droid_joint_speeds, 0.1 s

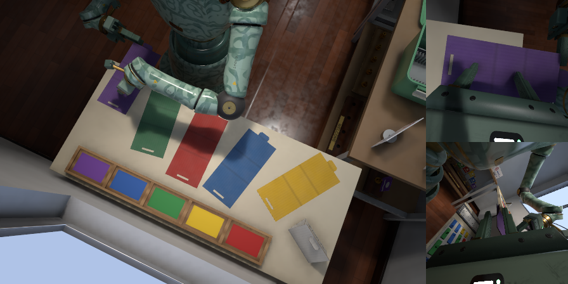R joints -12 15 2 111 142 -114 44, 262 -107 8, -11 99 0, 19 2 98, 24. L joints 67 25 -78 111 85 -81 15, 421 -35 17, 2 -49 -87, -100 -4 0, 80. Torso joints 227. Base. Camera 645 481 1062, -19 -12 -97, -55 83 0

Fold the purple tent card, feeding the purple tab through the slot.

[0.20, -0.15, 0.04, -0.14, -0.04, -0.17, -0.42, 0.78, 0.01, 0.00, 0.00, 0.02, 0.00, -0.01, 0.02, 0.27, -0.004, 0.000, 0.000, 0.00]
